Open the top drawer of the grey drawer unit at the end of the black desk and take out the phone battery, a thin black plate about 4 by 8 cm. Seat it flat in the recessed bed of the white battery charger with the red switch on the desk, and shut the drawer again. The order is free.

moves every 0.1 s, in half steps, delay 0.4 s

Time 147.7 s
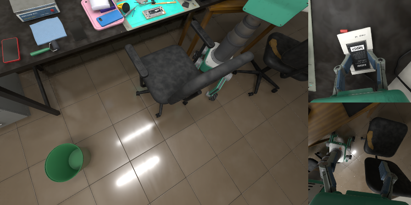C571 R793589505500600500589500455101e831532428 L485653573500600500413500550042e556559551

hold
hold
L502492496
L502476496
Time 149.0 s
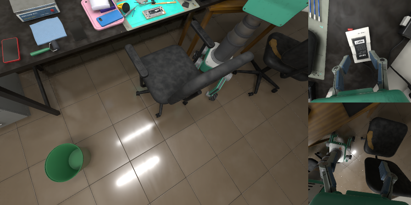C571 R793589505500600500589500455101e831532428 L487636572500600500413500549052e563544552

L510482493
L504492496
hold
hold
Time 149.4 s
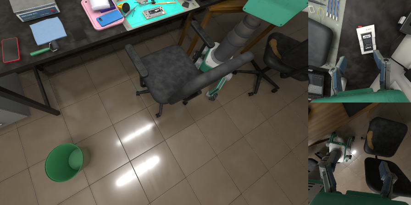C571 R793589504500600500589500455101e831532428 L494623568500600500413500549070e570534551

hold
hold
hold
hold
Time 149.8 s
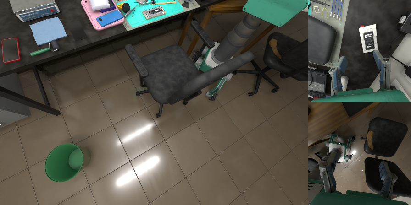C571 R793589505500600500589500455101e831532428 L494623568500600500413500549070e570534551

hold
hold
hold
hold
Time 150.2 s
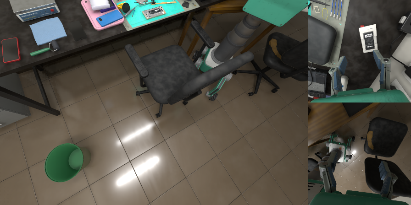C571 R793589505500600500589500455101e831532428 L494623568500600500413500549070e570534551

hold
